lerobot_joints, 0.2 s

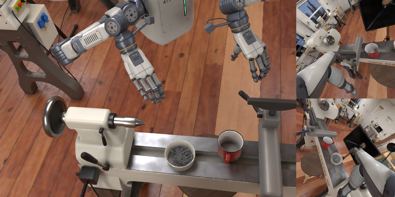R joints 24 85 13 134 -94 93 -136, 349 -280 1195, 2 2 -100, 100 -3 2, 96, tips 15 -36 106, 21 130 107, 4 131 108, -13 131 105, -30 123 86. L joints 94 25 -73 103 61 -98 72, 477 24 1172, 0 0 -100, -100 0 0, 96, tips 15 12 123, 21 -106 124, 4 -106 125, -13 -107 122, -28 -104 102. Torso joints 662. Camera 978 -536 2007, -57 22 -79, 52 84 -14
{"right_j1.pos": 23.8, "right_j2.pos": 85.2, "right_j3.pos": 13.3, "right_j4.pos": 133.5, "right_j5.pos": -94.3, "right_j6.pos": 92.6, "right_j7.pos": -135.8, "right_grip.pos": 100, "right_thumb_x.pos": 14.6, "right_thumb_y.pos": -35.9, "right_thumb_z.pos": 105.9, "right_index_x.pos": 21.1, "right_index_y.pos": 129.7, "right_index_z.pos": 106.7, "right_middle_x.pos": 3.8, "right_middle_y.pos": 130.7, "right_middle_z.pos": 107.8, "right_ring_x.pos": -12.7, "right_ring_y.pos": 130.9, "right_ring_z.pos": 104.8, "right_little_x.pos": -30.1, "right_little_y.pos": 123.3, "right_little_z.pos": 85.5, "left_j1.pos": 94.1, "left_j2.pos": 24.6, "left_j3.pos": -72.8, "left_j4.pos": 103.4, "left_j5.pos": 61.4, "left_j6.pos": -98.4, "left_j7.pos": 72.1, "left_grip.pos": 100, "left_thumb_x.pos": 15.0, "left_thumb_y.pos": 12.0, "left_thumb_z.pos": 123.1, "left_index_x.pos": 21.1, "left_index_y.pos": -105.7, "left_index_z.pos": 124.2, "left_middle_x.pos": 4.0, "left_middle_y.pos": -106.2, "left_middle_z.pos": 125.3, "left_ring_x.pos": -12.5, "left_ring_y.pos": -106.9, "left_ring_z.pos": 121.5, "left_little_x.pos": -28.1, "left_little_y.pos": -104.4, "left_little_z.pos": 102.2, "t1.pos": 662.2}

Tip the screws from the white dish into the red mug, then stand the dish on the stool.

{"right_j1.pos": 17.2, "right_j2.pos": 74.6, "right_j3.pos": 15.0, "right_j4.pos": 137.4, "right_j5.pos": -107.1, "right_j6.pos": 96.4, "right_j7.pos": -130.7, "right_grip.pos": 100, "right_thumb_x.pos": 14.8, "right_thumb_y.pos": -36.9, "right_thumb_z.pos": 106.1, "right_index_x.pos": 21.0, "right_index_y.pos": 129.3, "right_index_z.pos": 106.5, "right_middle_x.pos": 3.8, "right_middle_y.pos": 130.7, "right_middle_z.pos": 107.7, "right_ring_x.pos": -12.6, "right_ring_y.pos": 131.1, "right_ring_z.pos": 104.6, "right_little_x.pos": -30.6, "right_little_y.pos": 125.5, "right_little_z.pos": 82.7, "left_j1.pos": 94.2, "left_j2.pos": 24.6, "left_j3.pos": -72.7, "left_j4.pos": 103.4, "left_j5.pos": 61.5, "left_j6.pos": -98.4, "left_j7.pos": 72.1, "left_grip.pos": 100, "left_thumb_x.pos": 15.0, "left_thumb_y.pos": 12.0, "left_thumb_z.pos": 123.1, "left_index_x.pos": 21.1, "left_index_y.pos": -105.7, "left_index_z.pos": 124.2, "left_middle_x.pos": 4.0, "left_middle_y.pos": -106.2, "left_middle_z.pos": 125.3, "left_ring_x.pos": -12.5, "left_ring_y.pos": -106.9, "left_ring_z.pos": 121.5, "left_little_x.pos": -28.1, "left_little_y.pos": -104.4, "left_little_z.pos": 102.2, "t1.pos": 661.4}
